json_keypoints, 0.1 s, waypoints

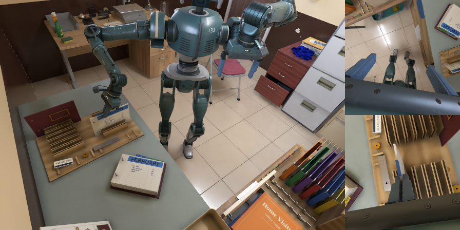R 400 -471 144, 28 -42 -87, -82 -57 0, 3. L 492 86 489, 0 0 -100, 0 -100 0, 110. Base. Camera 1089 -203 889, -68 8 -73, 4 100 8
{"right": {"points": [366.4, -421.4, 247.4, 409.9, -464.6, 143.5, 390.6, -477.9, 143.6]}, "left": {"points": [491.7, 86.4, 609.3, 491.7, 21.4, 489.3, 491.6, 151.4, 489.3]}, "base": [0.0, 0.0, 0.000]}

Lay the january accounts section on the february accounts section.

{"right": {"points": [365.6, -421.1, 261.0, 408.4, -465.5, 157.6, 391.7, -477.0, 157.6]}, "left": {"points": [491.7, 86.4, 609.1, 491.8, 21.4, 489.1, 491.7, 151.4, 489.1]}, "base": [-0.5, -0.4, -0.001]}
